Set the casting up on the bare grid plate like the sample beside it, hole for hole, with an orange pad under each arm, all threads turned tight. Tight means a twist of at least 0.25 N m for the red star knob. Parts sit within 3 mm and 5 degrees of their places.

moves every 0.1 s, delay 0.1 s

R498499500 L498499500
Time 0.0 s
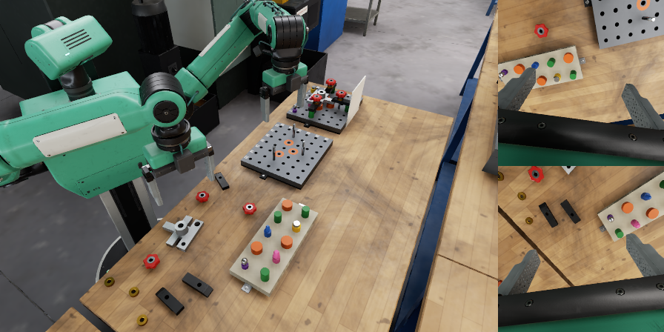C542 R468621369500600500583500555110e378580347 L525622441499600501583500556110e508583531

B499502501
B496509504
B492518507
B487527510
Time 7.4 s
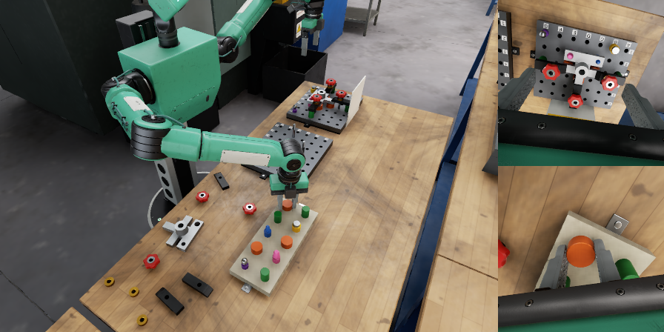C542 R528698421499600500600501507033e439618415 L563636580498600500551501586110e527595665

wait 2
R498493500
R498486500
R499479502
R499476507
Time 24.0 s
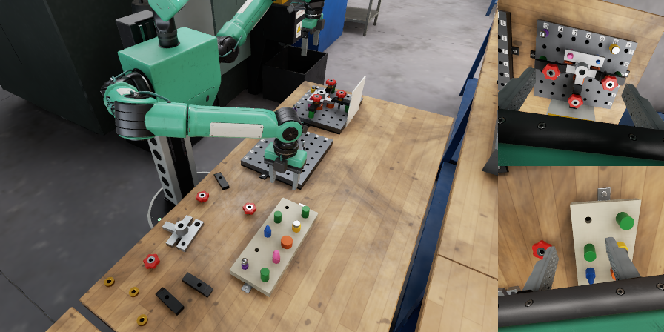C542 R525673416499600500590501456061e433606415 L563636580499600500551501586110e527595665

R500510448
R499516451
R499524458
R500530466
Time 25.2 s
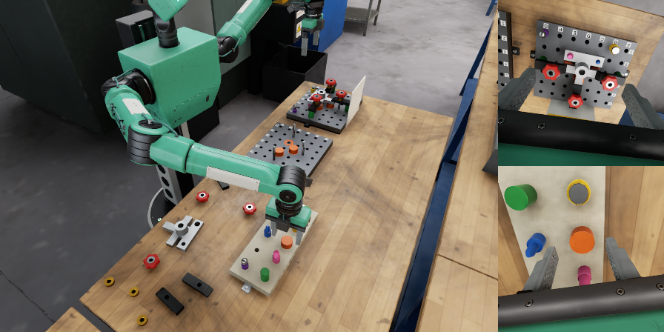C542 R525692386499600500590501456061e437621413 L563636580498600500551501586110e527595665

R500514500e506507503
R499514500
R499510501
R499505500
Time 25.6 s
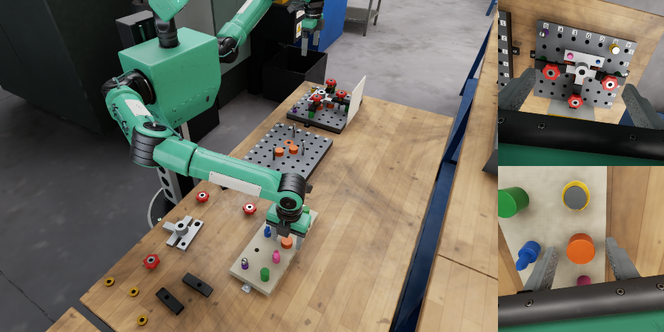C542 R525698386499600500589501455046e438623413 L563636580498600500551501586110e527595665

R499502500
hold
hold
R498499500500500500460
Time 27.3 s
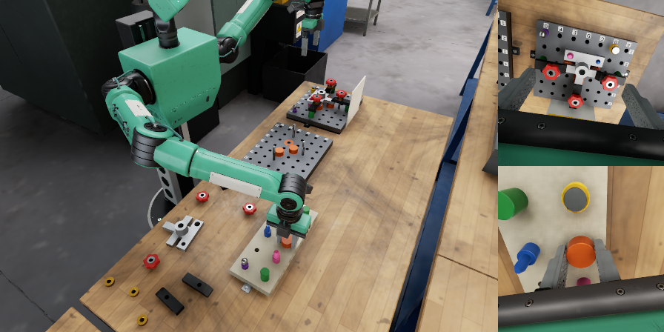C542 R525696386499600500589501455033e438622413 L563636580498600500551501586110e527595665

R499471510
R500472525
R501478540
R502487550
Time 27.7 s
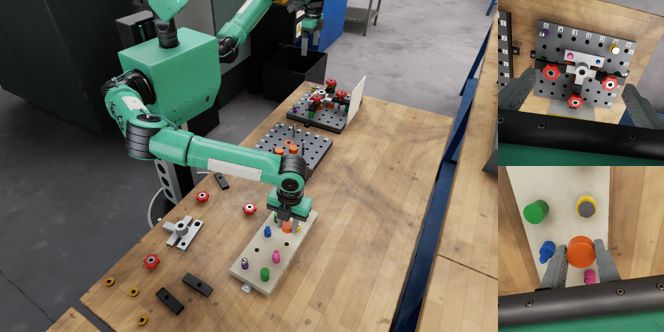C542 R526685397499600500589501455033e436615414 L563636580498600500551501586110e527595665

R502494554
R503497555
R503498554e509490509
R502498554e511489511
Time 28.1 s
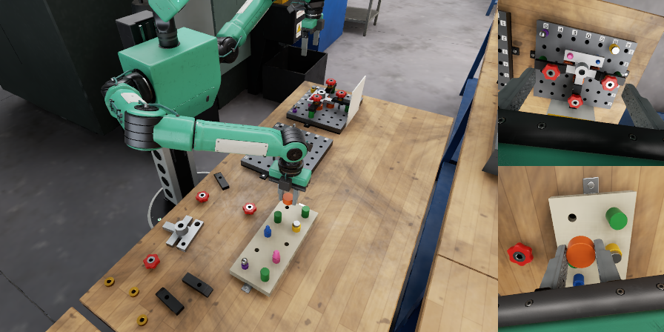C542 R529684421499600500589501455026e438609416 L563636580498600500551501586110e527595665

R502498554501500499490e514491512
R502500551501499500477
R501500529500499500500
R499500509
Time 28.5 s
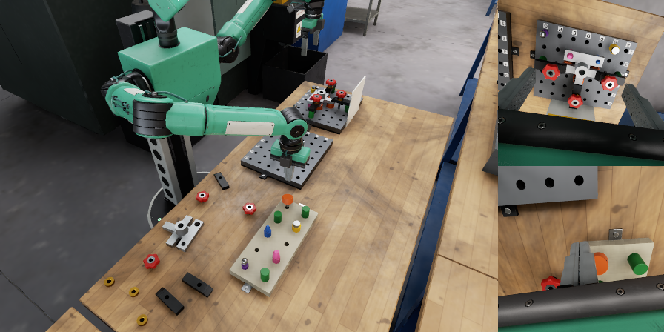C542 R531684441499600500590501456000e443606421 L563636580498600500551501586110e527595665

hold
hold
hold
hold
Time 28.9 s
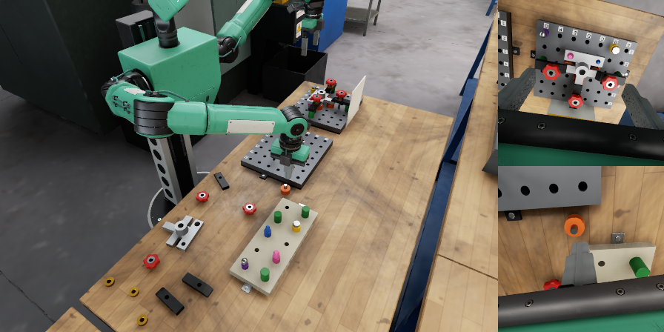C542 R531684440499600500590501456000e443606421 L563636580499600500551501586110e527595665

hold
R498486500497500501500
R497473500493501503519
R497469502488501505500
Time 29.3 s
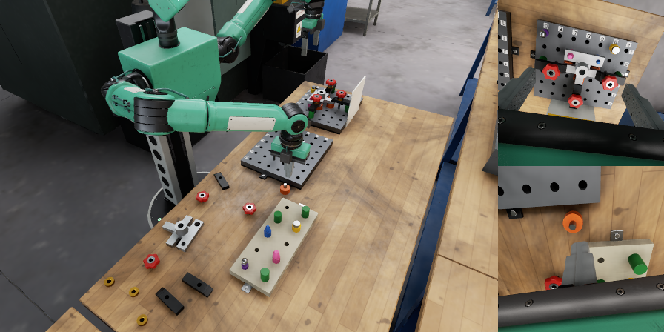C542 R530678440497600495589500455006e443602423 L563636580498600500551501586110e527595665

R497475503485501507533
R496493505483501508500
R496513505483502508513
R496531502482502509500
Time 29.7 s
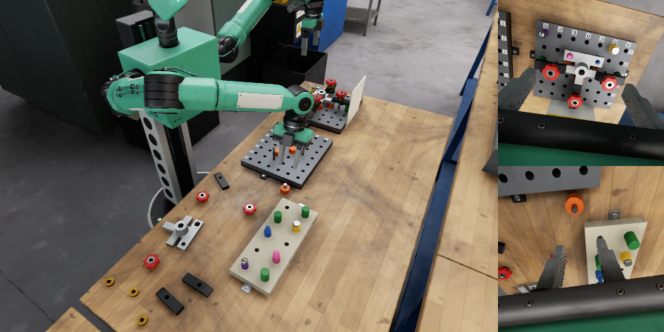C542 R530675443485595472588500453052e452596433 L563636580499600500551501586110e527595665

R496543499482501509500e534516529
R498549500488500505500
R499546500496500501500
R498536499
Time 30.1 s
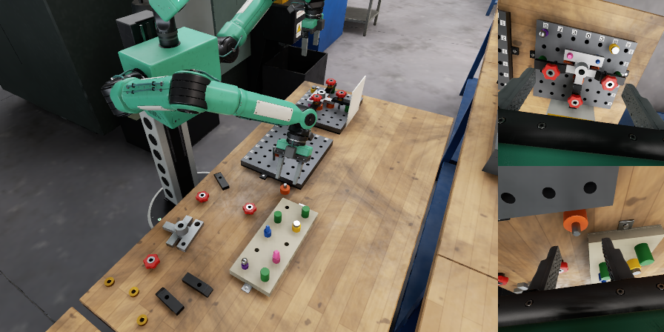C542 R529695443476586456588500452052e463605441 L563637580498600500551501586110e527595665

R498525499
R498514501500500500500
R499506501500500500460
R499501500500500500460
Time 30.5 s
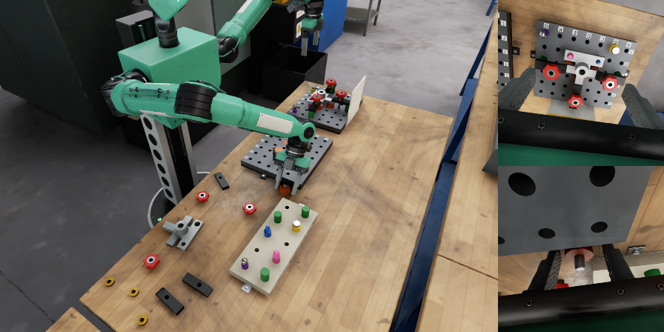C542 R529703443476586456588501452044e465610441 L563636580499600500551501586110e527595665

R499499499500500500460
R498499499500500499490
R498499499500500499490
R499499500500500500490
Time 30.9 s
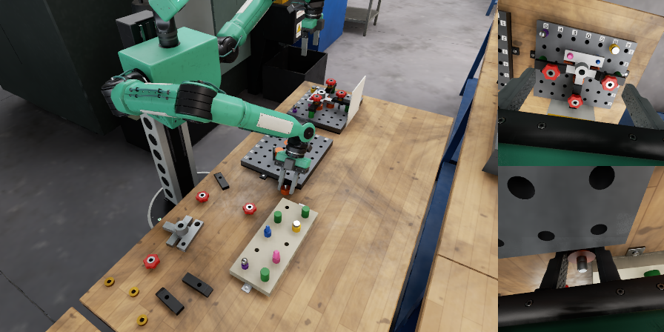C542 R529703442476587456588500452033e465609440 L563636580498600500551501586110e527595665

R499499500
hold
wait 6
R498498499
hold
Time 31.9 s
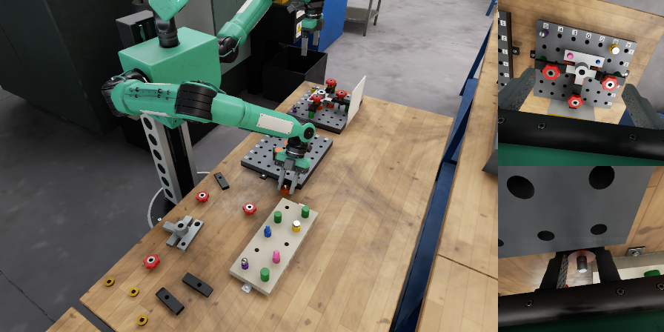C542 R529703442476587456588500452033e465610440 L563636580498600500551501586110e527595665

hold
hold
R498486501501501499500
R497474501503502498500
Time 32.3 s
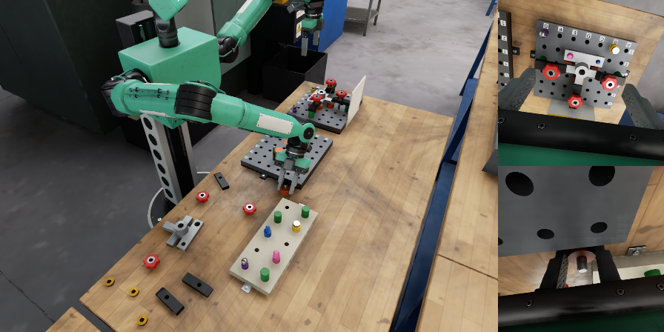C542 R529701442476587457588500452033e464608440 L563636580498600500551501586110e527595665

R494473502509507495500
R491479503515513491500
R491485502518515488500e470495470
R491489503519516486500
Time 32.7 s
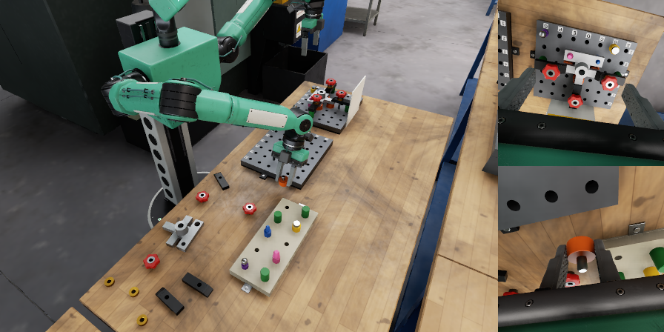C542 R526692443483596477579500438033e453603430 L563636580498600500551501586110e527595665

R491492503518516485500
R490494502516516485500
R489495501515516484500
R489496501515516482500
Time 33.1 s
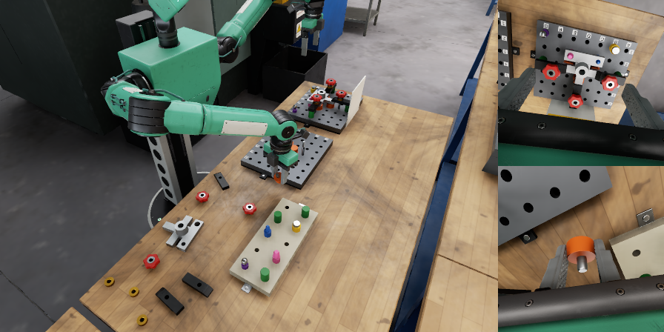C542 R522689445505600503561500421033e435605416 L563636580498600500551501586110e527595665

R490497500514515481500
R490498499512515481500e457508478
R490499498511516480500e459505483
R491499498509516479500e460507485
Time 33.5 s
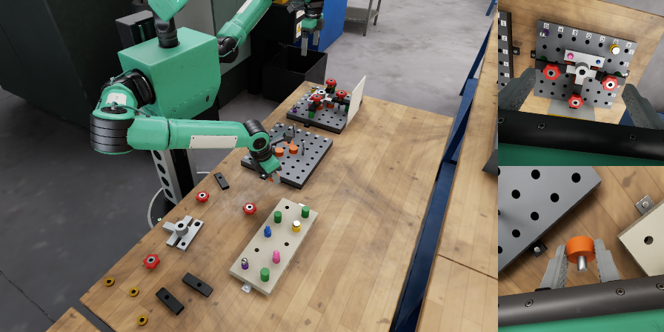C542 R519689444537592515540500408033e415608407 L563636580498600500551501586110e527595665

R491500497508515479500
R491502497507515479500
R492504498506514480500e468536486
R494504498505513481500e467561484
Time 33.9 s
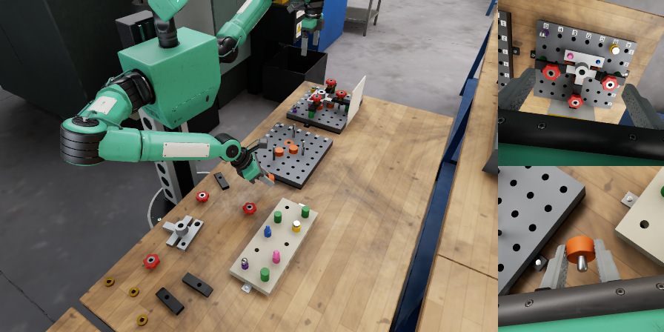C542 R515690444566574512518499402033e399616402 L563636580498600500551501586110e527595665

R495508495503514481500
R495511495502514480500
R495514497501511483500
R496519498500506490500e486551504
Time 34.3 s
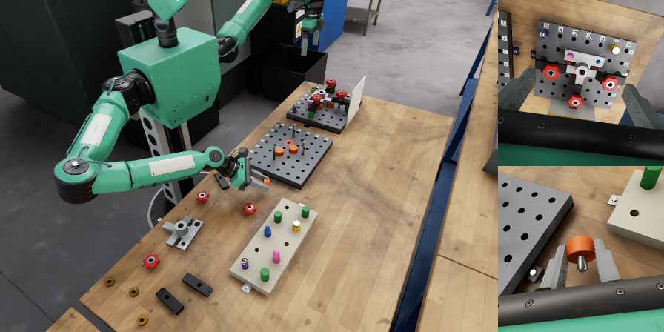C542 R513695442585553499499500400033e387645399 L563636580498600500551501586110e527595665

R498519499500502496500e492535504
R500511499e497519503
R500503500e500509502
R499500501e501504501
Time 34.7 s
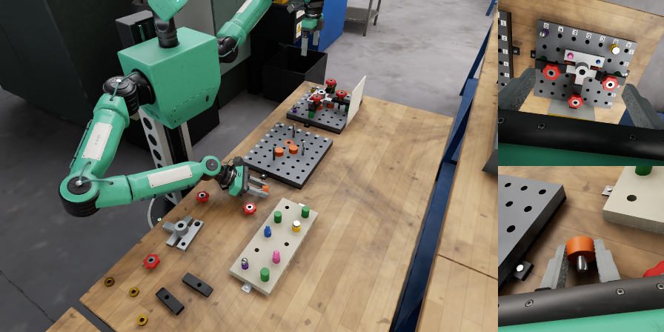C542 R513701442586550497497500400033e385655401 L563636580498600500551501586110e527595665

Re501500500
hold
hold
R499499500500500500512
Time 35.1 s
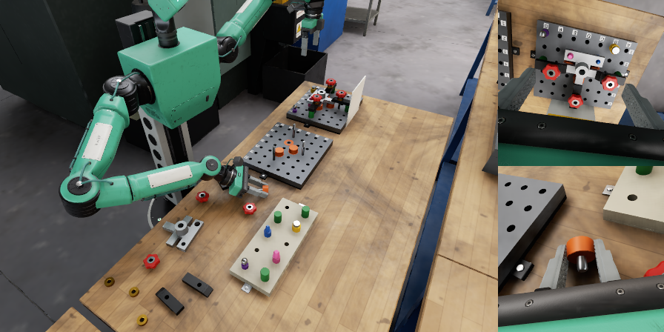C542 R513701442586550497497500400033e385655401 L563636580499600500551501586110e527595665

R499499500
hold
hold
hold
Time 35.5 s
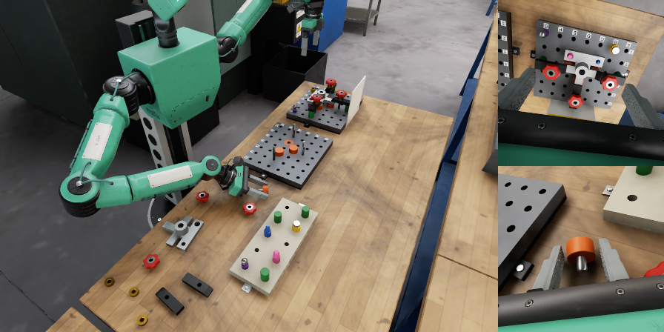C542 R513701442586550497497500400045e385655401 L563636580499600500551501586110e527595665

hold
R499494500500500501500
R498483500500500503500
R498478500500500510500
R497483500500500521500
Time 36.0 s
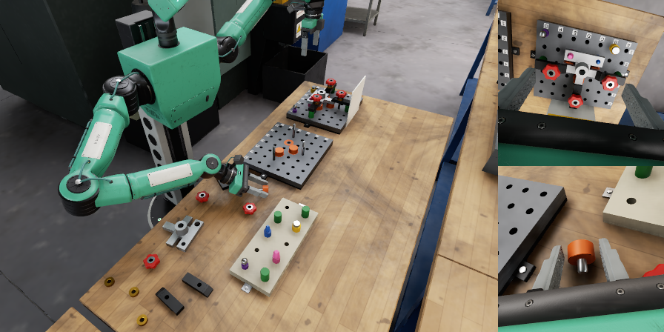C542 R513697442584554497497500400045e387648400 L563636580499600500551501586110e527595665

R497488501499500528504
R495489501499500534500
R494489500500500538507
R496488501500500539500
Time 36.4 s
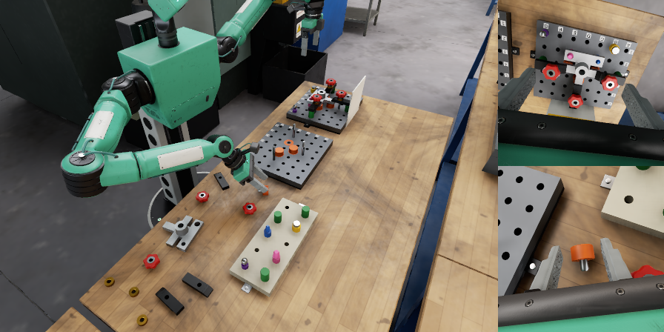C542 R512691441553585498497499400053e404626401 L563636580499600500551501586110e527595665

R499490502500500539500
R500498503501500531500e553484521
R500506502501500520500
R499507500500500510500
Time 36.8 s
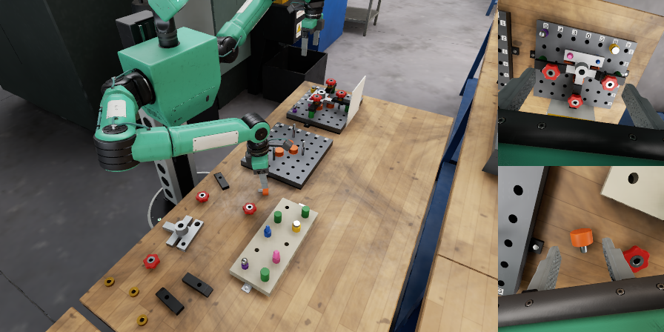C542 R512689442505600500497500400053e425618408 L563637580498600500551501586110e527595665

R498503500500500503503
R498500500
hold
hold
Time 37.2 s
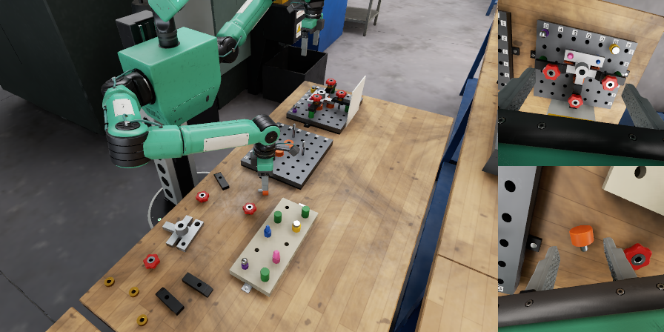C542 R512691442499600500497500400056e427618409 L563636580499600500551501586110e527595665

hold
hold
R500503499499501512497
R502506499499501525496
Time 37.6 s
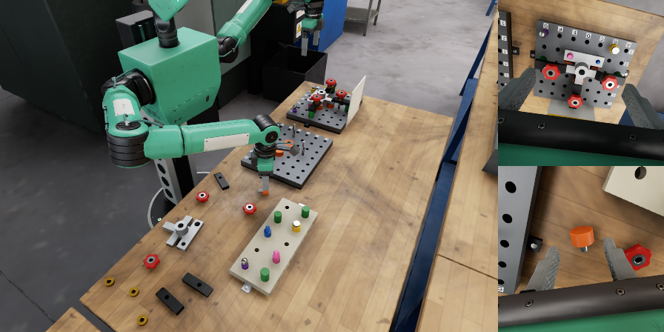C542 R512691442497600500497500400055e430618410 L563636580499600500551501586110e527595665

R502507500500501532500
R498507500500501534500
R495510501500500530500e545516534
R495513501500500523500e537511532
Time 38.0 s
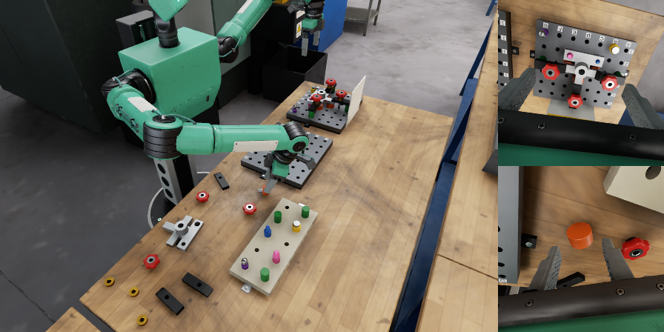C542 R512695442451587502495500400052e453624423 L563637580498600500551501586110e527595665

R496514500500500512500e522509520
R498513499
R498509499
R498504500499500499460
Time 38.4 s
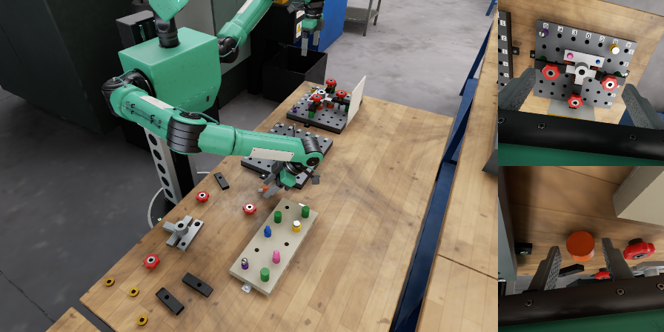C542 R511701442438578503495500400052e458627428 L563636580499600500551501586110e527595665

R499501500499500500460
R499500500500500500460
hold
R499499500500500499460
